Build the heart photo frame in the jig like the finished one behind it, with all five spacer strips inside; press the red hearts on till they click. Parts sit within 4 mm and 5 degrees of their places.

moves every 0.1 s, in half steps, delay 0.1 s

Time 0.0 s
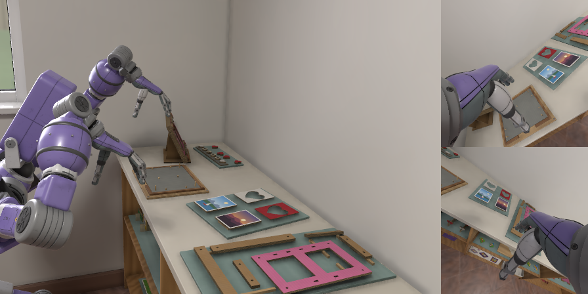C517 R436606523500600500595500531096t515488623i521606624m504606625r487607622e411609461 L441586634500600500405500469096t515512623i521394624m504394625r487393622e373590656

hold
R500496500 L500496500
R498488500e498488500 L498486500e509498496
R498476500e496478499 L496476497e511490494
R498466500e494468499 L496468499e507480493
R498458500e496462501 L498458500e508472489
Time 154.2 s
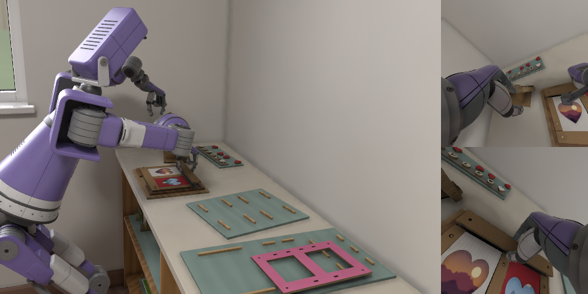C517 R470653678497600498593504536017t515524625i515569625m506543572r490540565e469599597 L434601710500600500425500434021t515478624i515428625m507456574r490460566e344573714

R501512502
R501506502
R500502500
R500502500
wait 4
R497502500500502500500
R497502500500504500500
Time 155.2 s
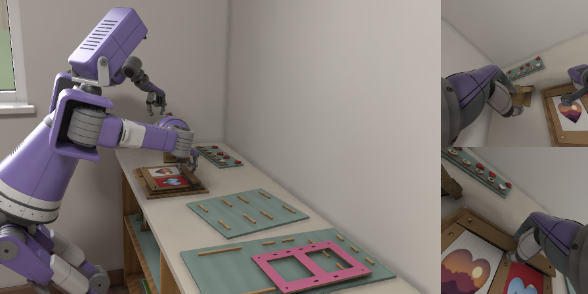C517 R470655679497600498593504536017t515524625i515568625m506543572r490540565e468600597 L434601710500600500424500434021t515478624i515428625m507456574r490460566e344573714

R497502500
R497502500500502500500
R500502500500500500500
R503502500500496500500
R504502502500494500500
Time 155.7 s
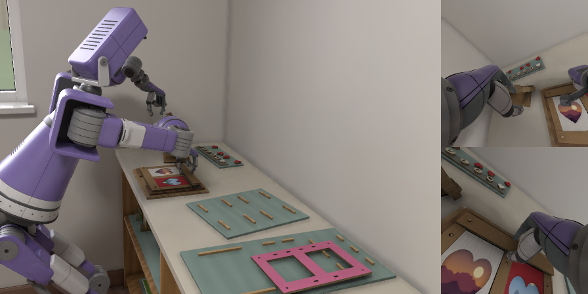C517 R470655678497600498594504534016t514525624i515569625m506543572r490540565e468600598 L434601710500600500424500434021t515478624i515428625m507456574r490460566e344573714

R504502502500494500500
R506502501
hold
R503502500
R500502500499502498500
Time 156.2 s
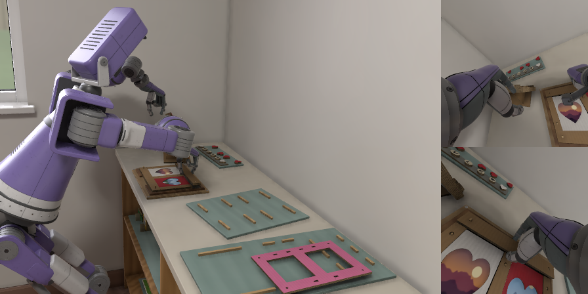C517 R470655679496600498593504538017t515523625i515568625m506543572r490540565e468600597 L434601710500600500424500434021t515478624i515428625m507456574r490460566e344573714

R499502498499504498500
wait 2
Rt500502500
Rt500501500i500499500
Rt500499500i500501500
Rt500498500i500501500
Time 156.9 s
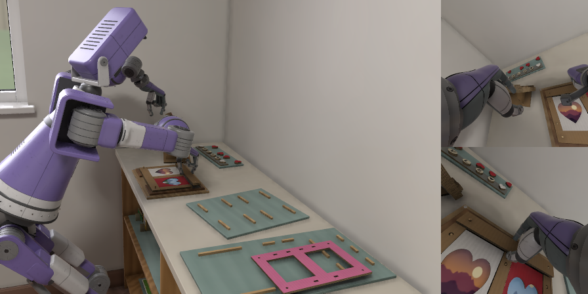C517 R470655679497600497593504536017t515524625i515568625m506543572r490540565e468600598 L434601710500600500424500434021t515478624i515428625m507456574r490460566e344573714

Rt500497500i500502500
Rt500496500i500503500
Rt500494500i500505500
Rt500494500m500500501r500500501
Ri500503500
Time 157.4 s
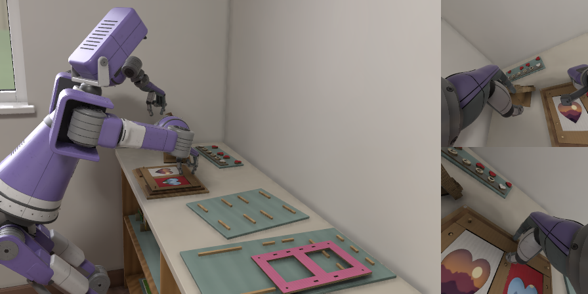C517 R470655679497600497593504536022t515520625i515572625m506543572r490540565e468600598 L434601710500600500424500434021t515478624i515428625m507456574r490460566e344573714

Rm500500502r500500501
Rm500500501
hold
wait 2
R500478500t501499500i500501500
R503458495
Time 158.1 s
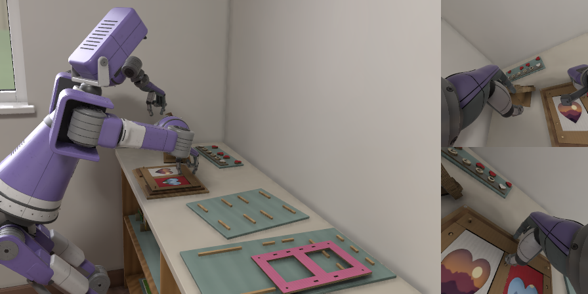C517 R470655678497600497593504536028t515517624i515575625m506543574r490540566e468600598 L434601710500600500424500434021t515478624i515428625m507456574r490460566e344573714

R518452471t500501500e529472472
R534460443e543476448
R546478423502500499500e550486425
R556492410
R556500407
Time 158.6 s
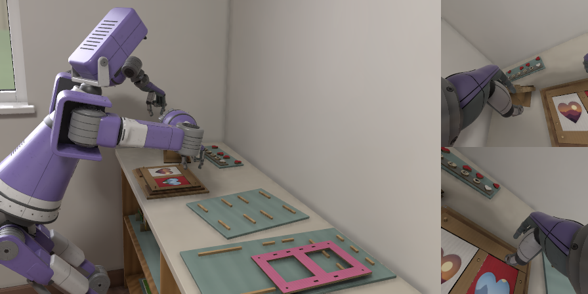C517 R478645665498600498593503536028t515517624i515576625m506543574r490540566e477595587 L434602710500600500424500434021t515478624i515428625m507456574r490460566e344574714

R555500405497500500500
R557500404e526492400
R558500406499500498500e521486397
R556500407e512490399
R556502407e505492399
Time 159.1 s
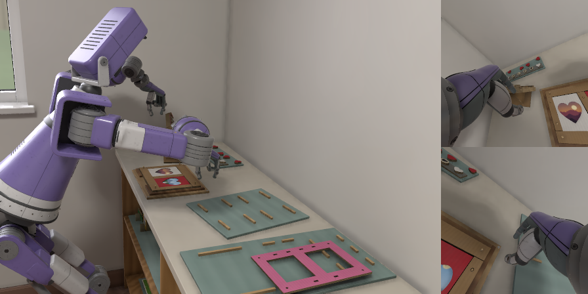C517 R493645639499600498593502536028t515517624i515576625m506543574r490540566e485594559 L434602710500600500424500434021t515478624i515428625m507456574r490460566e344573714

R557500404499500498500e497488400
R555500405e490490401
R557500404e483490401
R556502407500500500500e478488408
R558500406e473486414
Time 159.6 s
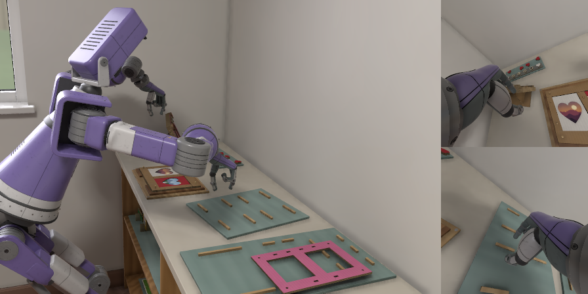C517 R508645613500600497593501536028t515517624i515576625m506543574r490540566e483591531 L434601710500600500424500434021t515478624i515428625m507456574r490460566e344574714

R558500403500500497500e467486416
R556500407e465488423
R555502405e465488433
R557500404
R558498403500502497500
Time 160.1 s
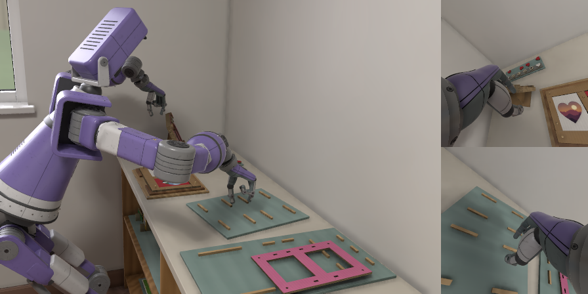C517 R524645586501600498593500537028t515517624i515576625m506543574r490540566e474588510 L434602710500600500424500434021t515478624i515428625m507456574r490460566e344574714

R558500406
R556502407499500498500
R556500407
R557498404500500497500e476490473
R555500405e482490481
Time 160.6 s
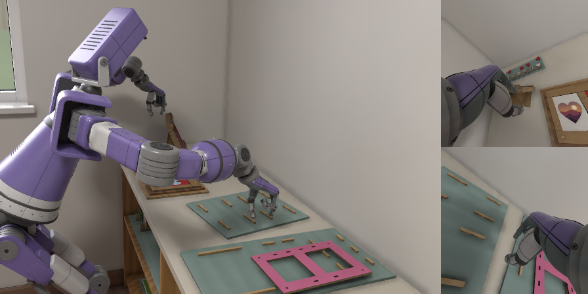C517 R539645560502600497593499536028t515517624i515576625m506543574r490540566e466586498 L434601710500600500424500434021t515478624i515428625m507456574r490460566e344574714

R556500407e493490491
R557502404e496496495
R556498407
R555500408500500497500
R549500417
